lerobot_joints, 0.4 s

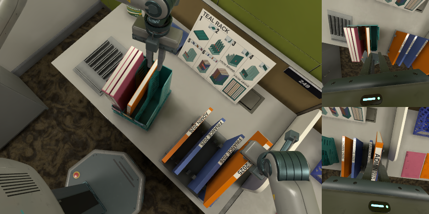R joints 105 48 -114 100 -89 69 44, 658 -307 397, 15 2 -99, 12 -99 0, 18. L joints 101 30 -96 93 -72 89 -88, 606 125 480, -14 -6 -99, 49 -87 -1, 22. Torso joints 904. Camera 413 -141 1139, 17 21 -96, 77 -63 0
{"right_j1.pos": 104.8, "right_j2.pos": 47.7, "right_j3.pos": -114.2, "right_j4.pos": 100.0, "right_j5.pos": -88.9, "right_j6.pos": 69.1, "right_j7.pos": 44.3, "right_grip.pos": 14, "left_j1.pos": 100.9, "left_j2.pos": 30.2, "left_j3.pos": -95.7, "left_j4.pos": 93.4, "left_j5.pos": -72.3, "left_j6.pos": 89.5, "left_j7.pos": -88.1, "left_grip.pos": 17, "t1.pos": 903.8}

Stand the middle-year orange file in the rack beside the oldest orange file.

{"right_j1.pos": 115.8, "right_j2.pos": 54.8, "right_j3.pos": -110.4, "right_j4.pos": 111.8, "right_j5.pos": -92.6, "right_j6.pos": 71.2, "right_j7.pos": 50.2, "right_grip.pos": 0, "left_j1.pos": 104.8, "left_j2.pos": 20.0, "left_j3.pos": -91.2, "left_j4.pos": 72.9, "left_j5.pos": -62.8, "left_j6.pos": 97.6, "left_j7.pos": -89.2, "left_grip.pos": 17, "t1.pos": 904.8}
